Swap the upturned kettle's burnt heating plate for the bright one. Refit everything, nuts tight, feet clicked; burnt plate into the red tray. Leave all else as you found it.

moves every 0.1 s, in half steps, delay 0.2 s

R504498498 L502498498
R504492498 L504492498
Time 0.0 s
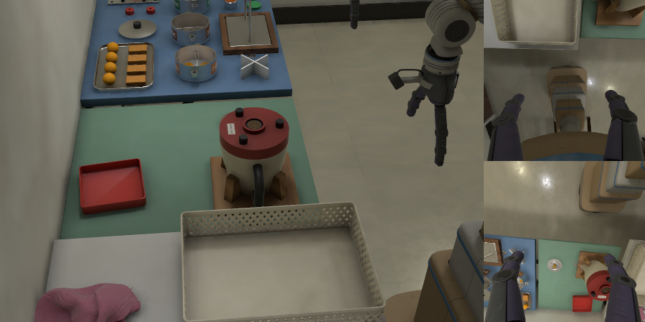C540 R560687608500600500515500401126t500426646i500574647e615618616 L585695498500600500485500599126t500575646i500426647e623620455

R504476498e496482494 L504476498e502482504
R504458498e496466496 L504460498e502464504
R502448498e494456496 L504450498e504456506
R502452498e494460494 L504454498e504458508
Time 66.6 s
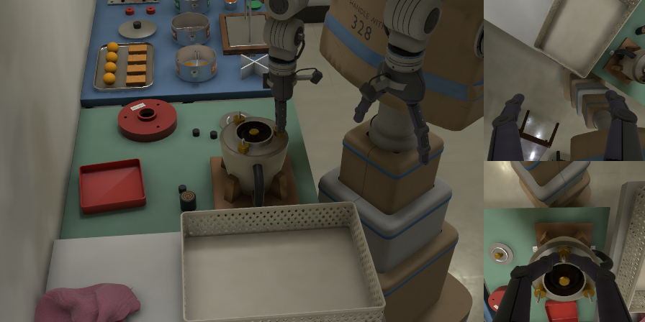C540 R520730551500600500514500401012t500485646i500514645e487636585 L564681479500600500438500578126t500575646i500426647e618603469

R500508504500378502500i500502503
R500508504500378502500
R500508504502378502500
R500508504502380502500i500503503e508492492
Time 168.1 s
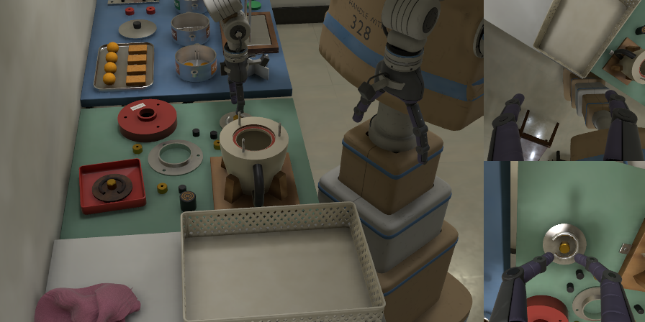C540 R496761612500600500524500403032t500475646i500524647e480668657 L563681479500600500438500578126t500575646i500426647e618603469

R504526500t500506498i500491497
R502524502t500500501i500503501
R502520502500500502500t500499501
R504512500
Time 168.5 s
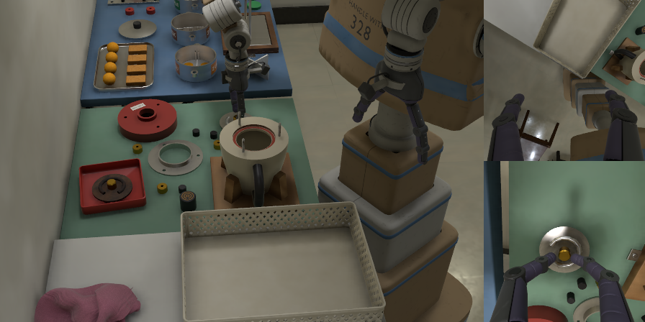C540 R496768612501600500524500403020t500480645i500516644e480671656 L563681479500600500438500578126t500575646i500426647e618603469

R502502500i500503501
hold
hold
hold
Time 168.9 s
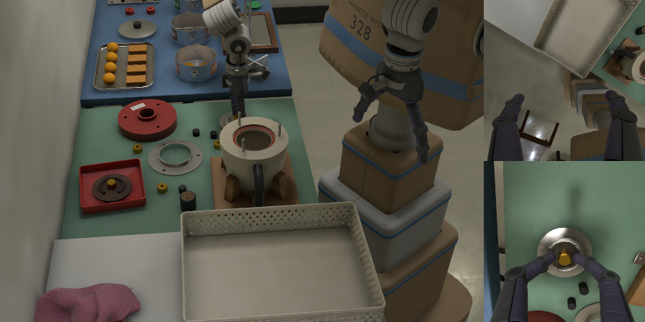C540 R496770612500600500524500403026t500478646i500521646e480673655 L563681479500600500438500578126t500575646i500426647e618603469

hold
R502498498
hold
Ri500501500
R502498498
Ri500501501
hold
Rt500505500i500497501
Ri500496500
Rt500505500i500495500
Rt500501500i500495500
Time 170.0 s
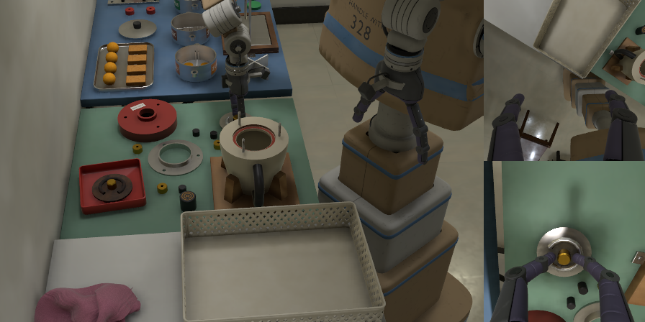C540 R496770612500600500524500403025t500479646i500520647e480673655 L563681479500600500438500578126t500575646i500426647e618603469

Rt500503499i500496499
Rt500508497i500489496
R502484500t500513495i500482492
R502460500t500514494i500481491
R502432494500498500500t500514495i500480492
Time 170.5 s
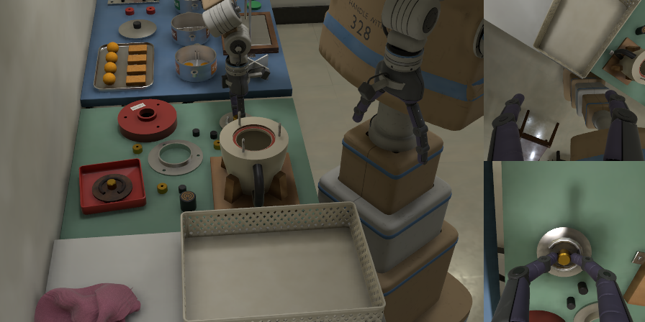C540 R496770612500600500524500403019t500482646i500517647e480673655 L563681479500600500438500578126t500575646i500426647e618603469

R505410486500494500500i500481492e489456489
R498402468500486500500e480440463
R487408445502476500500e471424438 Le496500500
R486408429502468500500e474408419
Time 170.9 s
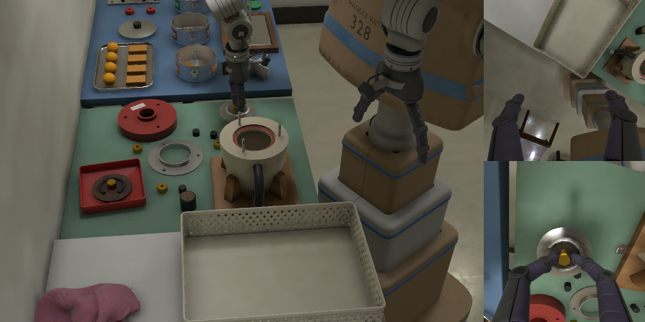C540 R496757610500600499526499403016t500483646i500516646e479666656 L563681479500600500438501578126t500575646i500426647e618603469

R494412426502466500500e482402421
R506412432502468500500e498404426
R515412435500468500500e509404436
R529420439500466498500e517418439
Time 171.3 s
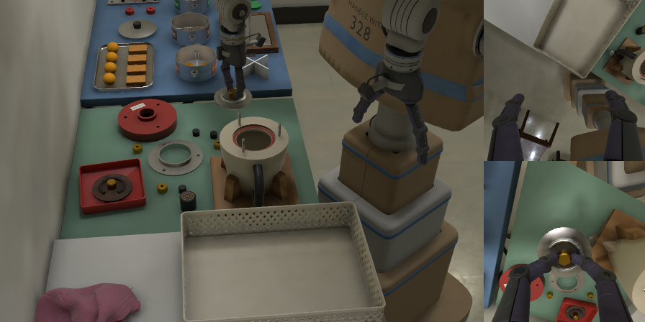C540 R494738597500600500546500411016t500484646i500516646e474648641 L563681479501600500437501578126t500575646i500426647e618603469

R539430440500464498500e519434437
R540448432500464500500
R531468413500466500500
R521484403500468498500
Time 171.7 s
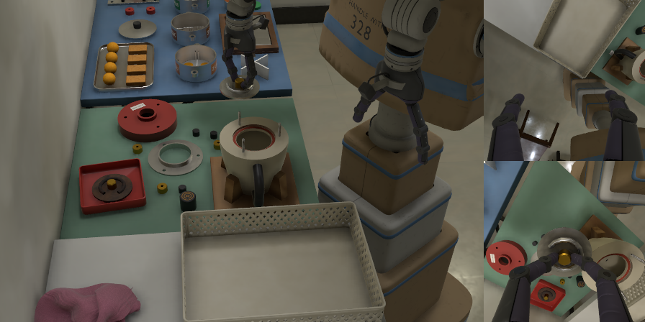C540 R499721583500600500567500426016t500484646i500516646e477629627 L563681479500600500438501578126t500575646i500426647e618603469

R519494399498466498500
R517500407498468500500
R514504425498474502500e526502429
R511512448498482500500e519506451
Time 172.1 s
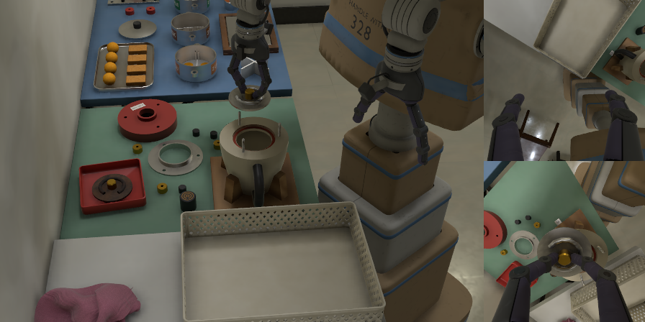C540 R504717563500600501584500446016t500484646i500516646e481626606 L563681479500600500438500578126t500575646i500426647e618603469

R505520474
R500518492
R500508500
hold
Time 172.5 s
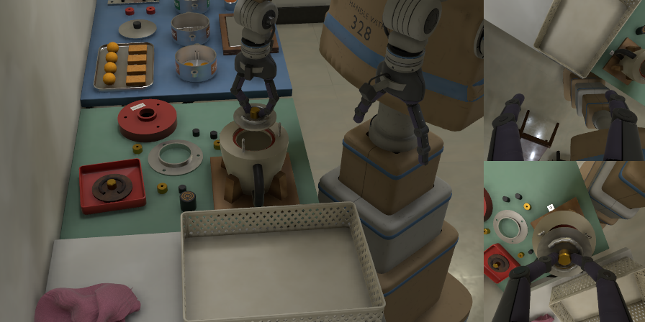C540 R506720550500600501591500458016t500484646i500516646e485627594 L563681478500600500438500578126t500575646i500426647e618603469

hold
hold
hold
hold
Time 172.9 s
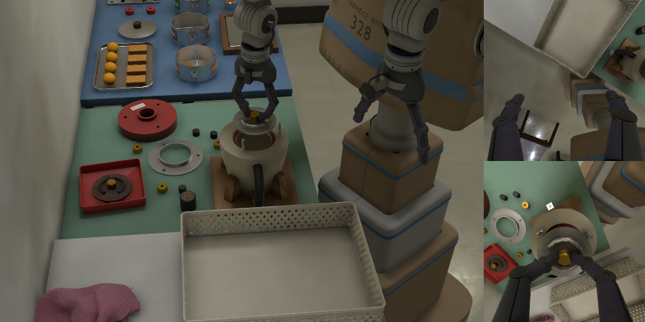C540 R506721550500600500591500458016t500484646i500516646e485628594 L563681479500600500437500578126t500575646i500426647e618603469

R500498506
hold
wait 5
R502498502498500502500
R502500500
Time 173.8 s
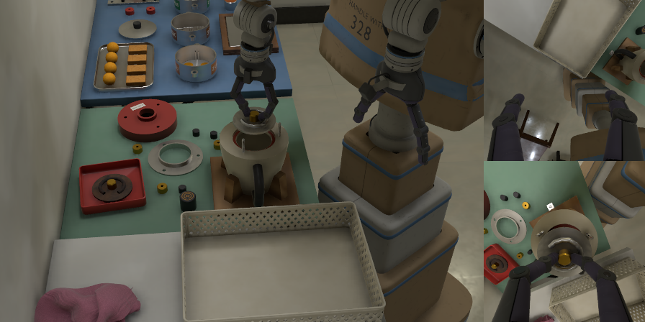C540 R506722550500600500591500458016t500484646i500516646e485628594 L563681479500600500438500578126t500575646i500426647e618603469

R502504500
R502508502
R500508502
R500508502
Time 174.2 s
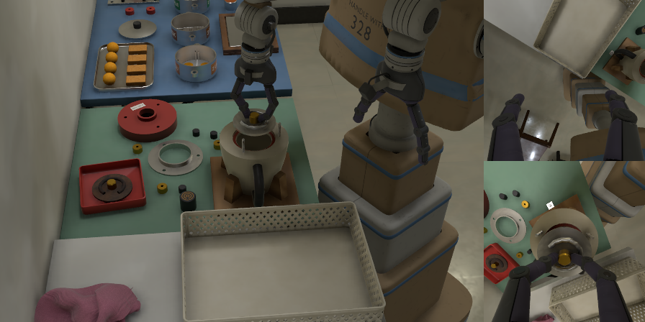C540 R506722550500600500591500458016t500484646i500516646e485629594 L563681479500600500438500578126t500575646i500426647e618603469

R502508502
R502508502
R502508502
R502508502
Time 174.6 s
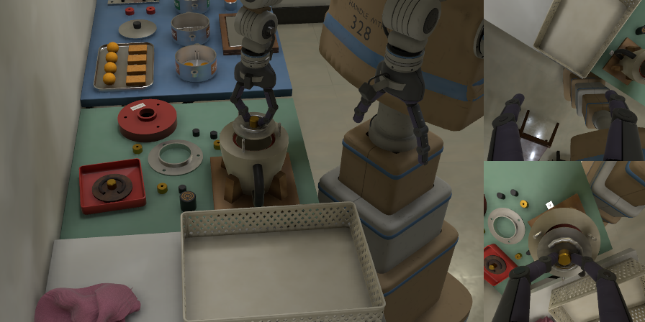C540 R506725550500600500591500458016t500484646i500516646e484631593 L563681479500600500438500578126t500575646i500426647e618603469

R500508502
R500508502
R502508502
R502508502
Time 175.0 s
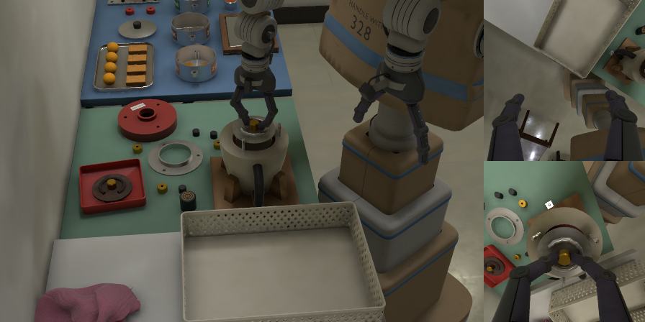C540 R506728550500600500591500458016t500484646i500516646e484632593 L563681479500600500438500578126t500575646i500426647e618603469

R502508502
R502508502
R502508502
R502508502
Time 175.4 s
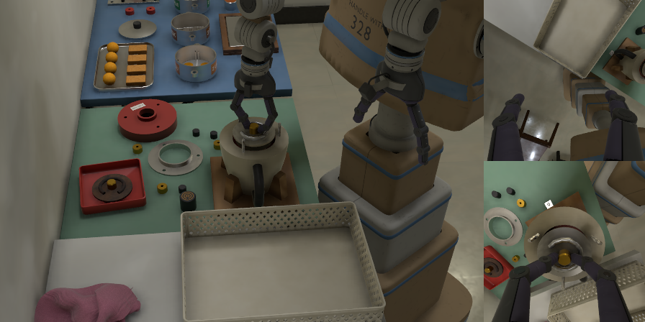C540 R506730550500600500591500458016t500484646i500516646e484634592 L563681479500600500438500578126t500575646i500426647e618603469

R502506502
R502508502
R502508502
R502508502
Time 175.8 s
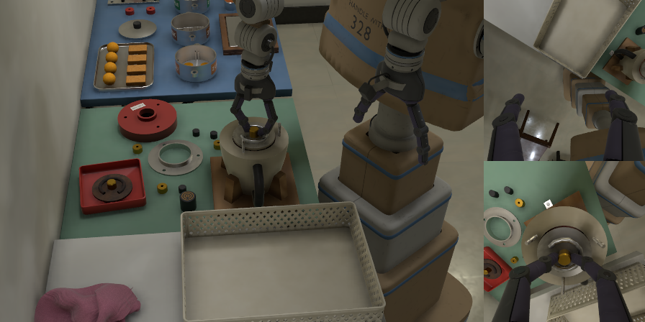C540 R506732550500600500591500458016t500484646i500516646e483636591 L563681479500600500438500578126t500575646i500426647e618603469

R500504502
hold
R502496502
hold
hold
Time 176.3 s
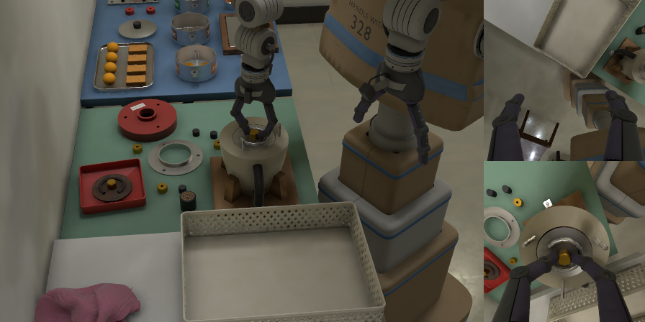C540 R506734550500600500591500458016t500484646i500516646e483637591 L563681479500600500438500578126t500575646i500426647e618603469

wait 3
R500498502
R500500502
hold
R502500502
hold
hold
Rt500509497i500487495
Rt500502499i500497499
R500498502t500498500i500501500
R500492502t500496500i500503500
R502470502t500493500i500506500
R498444504t500481500i500519500
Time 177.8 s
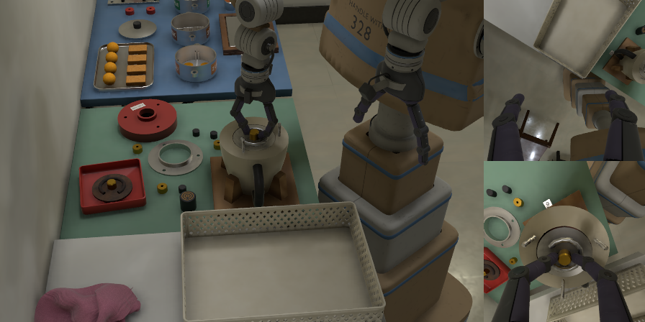C540 R506734550500600500591500458019t500483646i500518647e483637591 L563681479500600500438500578126t500575646i500426647e618603469

R479432515t500472500i500529500
R457432528t500466500i500535500
R432460541t500470500i500534499
R411484549t500480500
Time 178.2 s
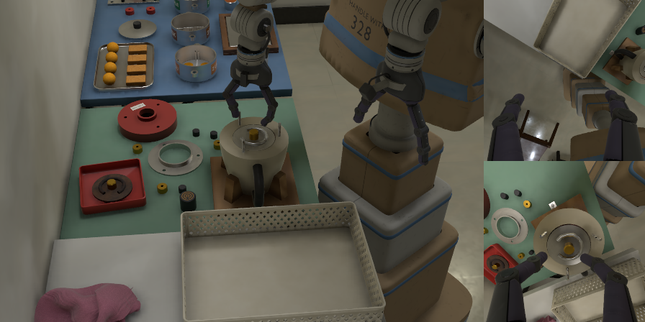C540 R503723552499600499591500458064t500459647i500539647e483631596 L563681479500600500438500578126t500575646i500426647e618603469

R403496553t500488499e481502567
R405500553e485506559
R407510553i500502500e487512551
R413524550
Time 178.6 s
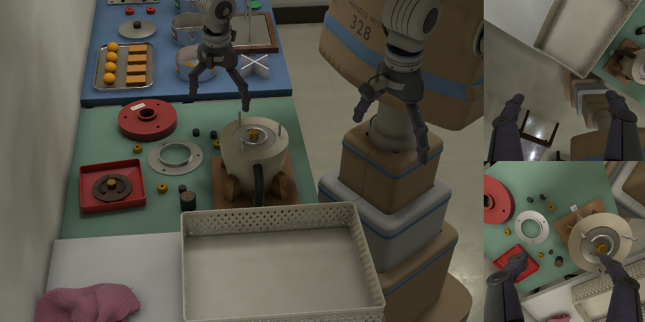C540 R486719561500600499591499458116t500434647i500566647e479629611 L563681479500600500437500578126t500575646i500426647e618603469

R430552540
R448578529
R463594520e480570497
R473600515
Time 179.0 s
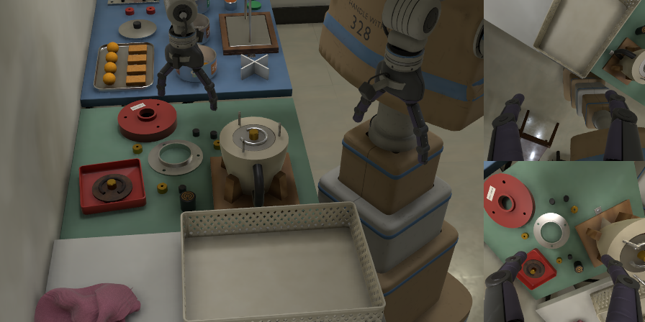C540 R466728572501600499591499458121t500431646i500568647e476634620 L563681479500600500437500578126t500575646i500426647e618603469

R479604513500500502500
R481598511
R486582509e495566488
R490560505
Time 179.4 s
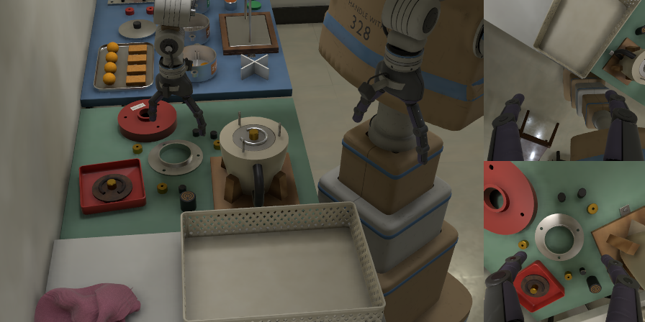C540 R459750575501600500591500458121t500431646i500568647e472648619 L563681479500600500438500578126t500575646i500426647e618603469

R496530504
hold
hold
hold
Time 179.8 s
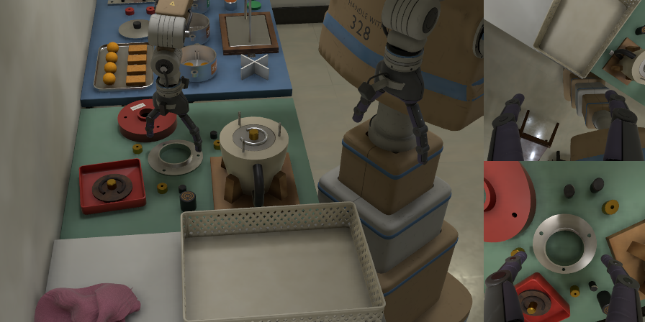C540 R457762577500600500591500458121t500431646i500568647e472659618 L563681479500600500438500578126t500575646i500426647e618603469

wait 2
R504496498
hold
R504496498
hold
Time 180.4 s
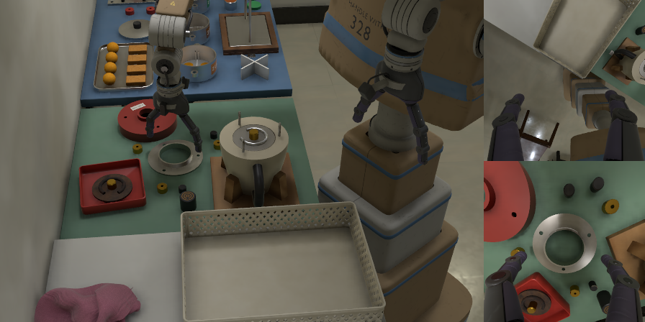C540 R457762577500600500591500458121t500431646i500568647e472659618 L563681479500600500438500578126t500575646i500426647e618603469

hold
hold
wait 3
R502516502t500514500i500488500
R502534502
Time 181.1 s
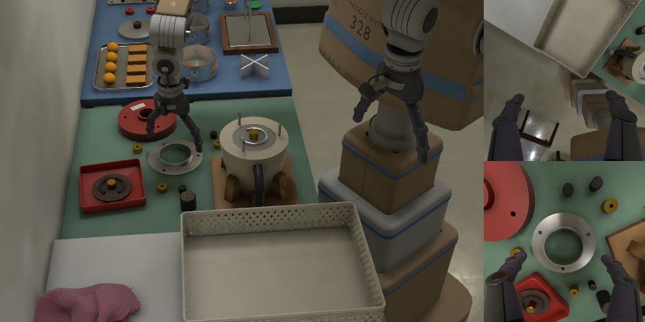C540 R457762576500600500591500458121t500431646i500568647e472659618 L563681479500600500438500578126t500575646i500426647e618603469

R500534502i500488500
R500528502500500500500t500505500i500489500
R502520502t500503500i500488500
R504514500t500504500i500490500
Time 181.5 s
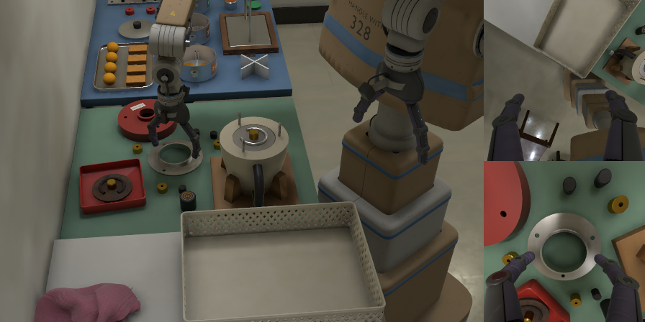C540 R457768576500600500591500458096t500444646i500557647e472662616 L563681479500600500438500578126t500575646i500426647e618603469

Rt500506500i500500499
R502500500t500500501i500499500
Rt500501501i500491500
Rt500506500i500480499
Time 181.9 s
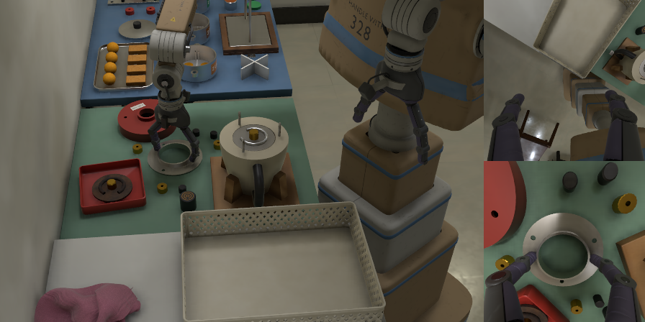C540 R457771576500600500591500458084t500448646i500549646e472665615 L563681479500600500438500578126t500575646i500426647e618603469

Rt500512500i500478498
Rt500513500i500481498
R502498502t500518499i500478497
R502494502
R502472500
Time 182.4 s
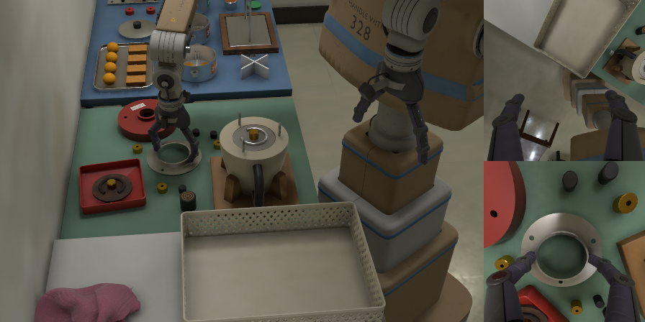C540 R457771576500600500591500458081t500447646i500544646e472665615 L563681479500600500438500578126t500575646i500426647e618603469

R502444500t500516499
R506418498
R512402495
R523396489
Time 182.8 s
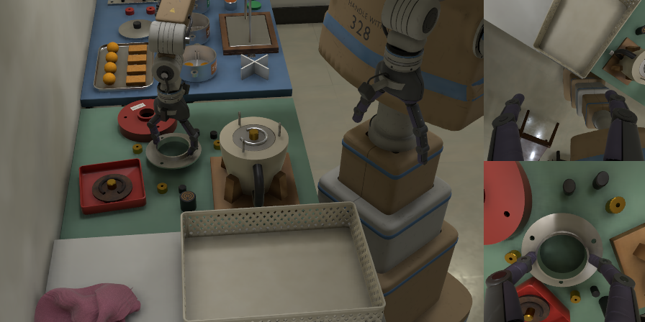C540 R457764576500600500591500458080t500448646i500545646e472662617 L563681479500600500438500578126t500575646i500426647e618603469

R533398486e506440498
R537398482e508438494
R539402482
R543404478
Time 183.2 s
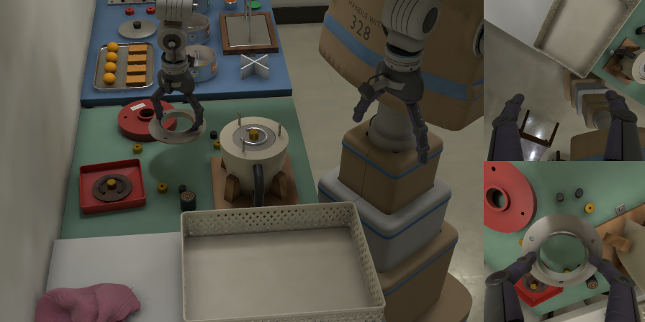C540 R462742574499600500591500458080t500448646i500545646e472649621 L563681479500600500438500578126t500575646i500426647e618603469

R549408475e519436479
R566426467e522440467
R580448460e524448455
R588474454e523464443
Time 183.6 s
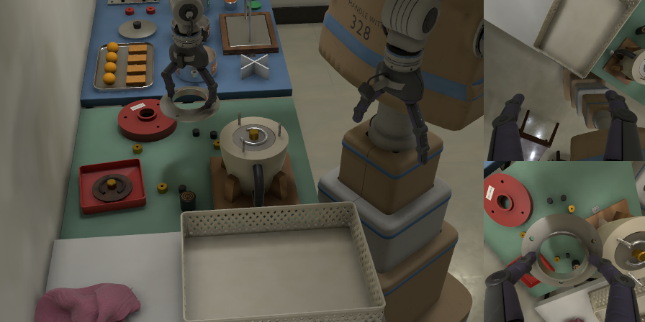C540 R471722569499600499591500458080t500448646i500545646e475636620 L563681479500600500438500578126t500575646i500426647e618603469

R595490451e521482435
R597496451e519494433
R590498455e521498433
R576504462e521502439
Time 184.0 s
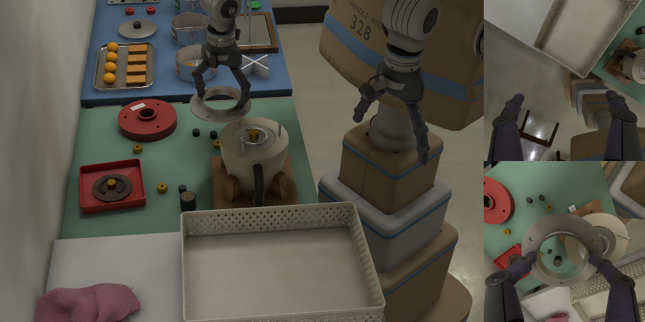C540 R491718558499600500591501458080t500448646i500545646e480628609 L563681479500600500438500578126t500575646i500426647e618603469

R558510471
R535518484
R516522495
R504514500
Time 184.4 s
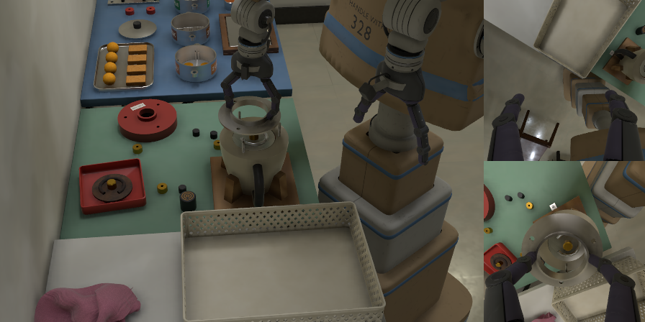C540 R505720551500600500591501458080t500448646i500545646e484628596 L563681479500600500438500578126t500575646i500426647e618603469

hold
hold
hold
hold
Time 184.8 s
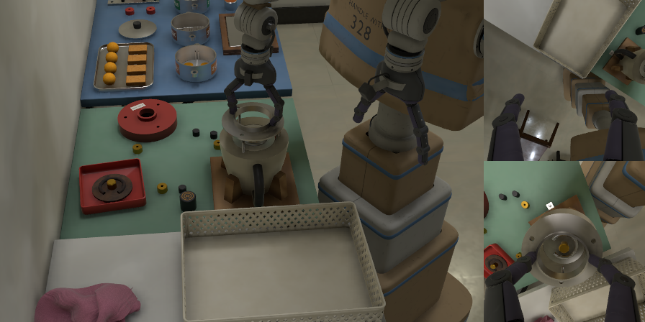C540 R506723550500600500591500458080t500448646i500545646e484630594 L563681479500600500438500578126t500575646i500426647e618603469

hold
R500498504
hold
hold
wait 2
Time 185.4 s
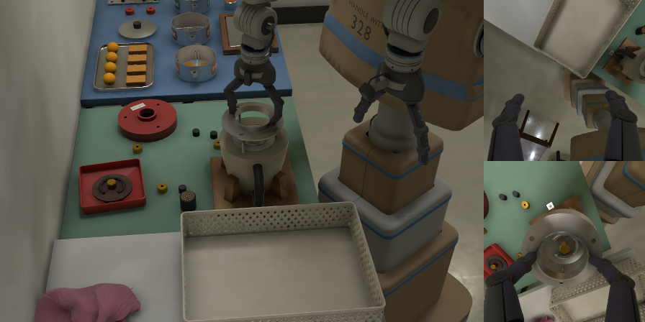C540 R506723550500600500591500458080t500448646i500545646e484630594 L563681479500600500437500578126t500575646i500426647e618603469

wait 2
R504498502
R506502500
R508506500
R504508500
R502508502
R502508502
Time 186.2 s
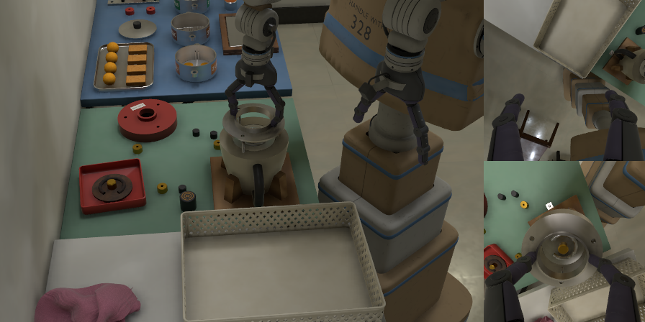C540 R507723550500600500591500458080t500448646i500545646e484631593 L563681479500600500438500578126t500575646i500426647e618603469

R502508502
R502508502498500500500
R502508502
R502508502
